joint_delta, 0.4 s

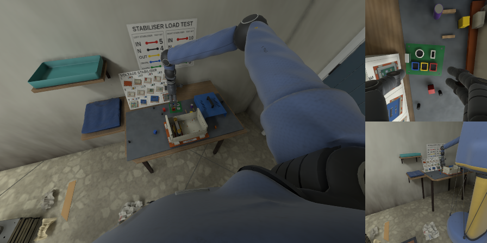R joints 95 26 -117 83 -65 7 -25, 866 -167 875, 0 0 -100, -99 14 0, 99, tips 0 -61 176, 15 60 178, -15 60 178. Torso joints 775. Base. Head -17 53. Camera 130 -27 1582, 57 -18 -80, -29 -96 0

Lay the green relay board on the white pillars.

R475497496487519482494501t500500500 B500500500 E500500
